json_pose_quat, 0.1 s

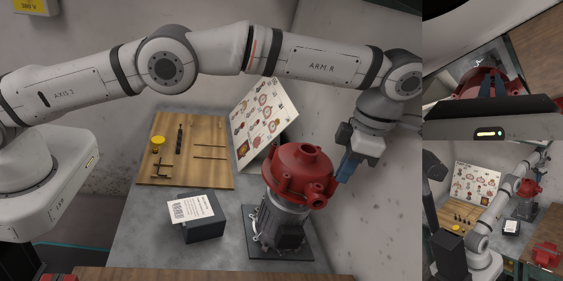R 798 -6 291, 0 0 -100, -29 -96 0, 9. Base. Camera 507 -429 637, 1 82 -58, 99 7 11
{"arm": {"position": [0.798, -0.006, 0.291], "rotation": [0.002, -0.989, 0.145, -0.001], "gripper": 0.009}, "base": [0.000, 0.000, 0.000]}

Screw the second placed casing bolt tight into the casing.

{"arm": {"position": [0.797, -0.010, 0.291], "rotation": [0.000, -0.923, 0.384, 0.001], "gripper": 0.000}}
